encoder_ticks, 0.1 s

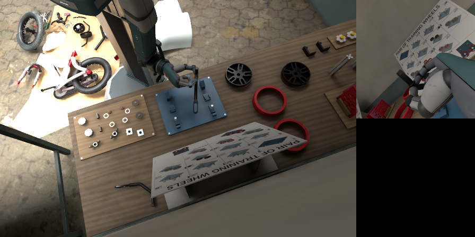R joints -87 88 103 -105 88, 55 544 134, -56 83 5, 83 55 7, 1, tips 18 34 106, 19 56 107, 6 45 63. Torso joints 820. Base. Camera 417 752 825, -25 -25 -94, -55 83 -7
1059,3048,3217,851,3054,1,18,34,106,19,56,107,6,45,63,820,0,0,2048

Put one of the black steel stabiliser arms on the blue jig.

1033,3090,3151,869,3052,0,18,45,102,22,42,97,6,44,63,820,0,0,2048
